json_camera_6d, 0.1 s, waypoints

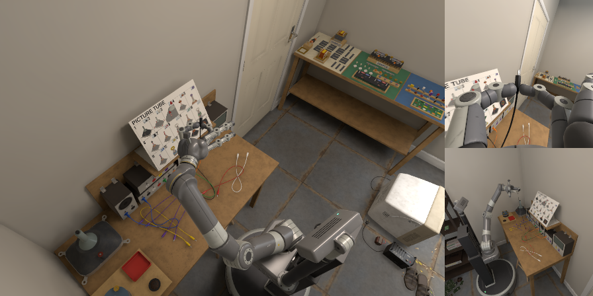R -84 -95 1028, 18 -79 59, 98 11 -16, 4, tips 0 -16 158, 30 125 157, 0 10 161, -30 126 155. Camera 1460, 7 -59 -81
{"arm": {"position": [-0.084, -0.095, 1.028], "rotation": [-0.066, -0.610, -0.790, 0.981, 0.106, -0.164], "gripper": 0.004, "thumb": [0.000, -0.016, 0.158], "index": [0.030, 0.125, 0.157], "middle": [0.000, 0.010, 0.161], "ring": [-0.030, 0.126, 0.155]}}

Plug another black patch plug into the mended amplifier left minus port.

{"arm": {"position": [-0.007, -0.088, 1.026], "rotation": [-0.064, -0.616, -0.785, 0.965, 0.161, -0.205], "gripper": 0.000, "thumb": [0.000, 0.006, 0.142], "index": [0.030, 0.127, 0.156], "middle": [0.000, -0.022, 0.133], "ring": [-0.030, 0.126, 0.155]}}
